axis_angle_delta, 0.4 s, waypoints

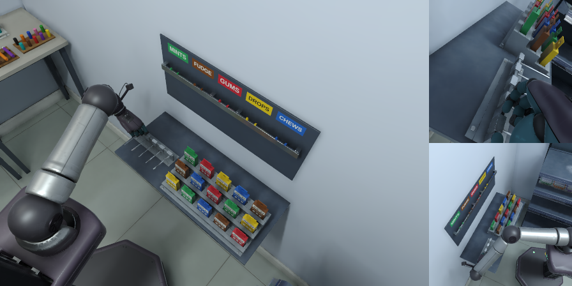R 604 125 46, 17 -4 -98, -26 -97 0, 18, tips 17 24 106, 17 70 107, 6 43 74, -10 40 66, -21 39 60. Base. Camera 6 -471 1144, 52 20 -83, 42 -91 4

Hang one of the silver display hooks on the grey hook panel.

position: 0.0 0.0 0.0; rotation: -0.51 -0.70 -0.50 0.8; gripper: 0.9; thumb: 0.1 0.5 0.0; index: 0.1 -0.8 0.0; middle: 0.1 0.0 0.0; ring: 0.0 0.0 0.0; little: 0.1 0.0 -0.1
base: 0.1 0.0 0.0
